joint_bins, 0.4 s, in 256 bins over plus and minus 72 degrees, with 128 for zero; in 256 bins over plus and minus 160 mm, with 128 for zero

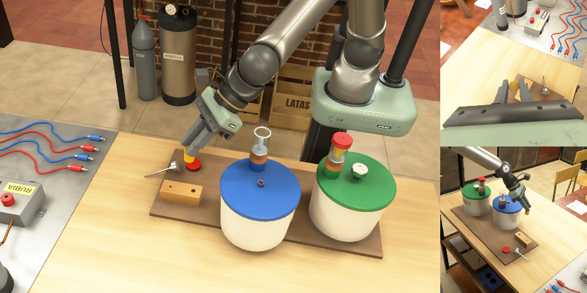R joints 28 29 -5 90 -30 28 -132, 588 -407 221, 35 -53 -77, -84 -55 0, 22. Torso joints 454. Base. Camera 1199 -260 803, -73 -10 -68, -18 98 6

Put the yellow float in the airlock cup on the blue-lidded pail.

123 106 134 142 129 137 125 43 128 128 128 128
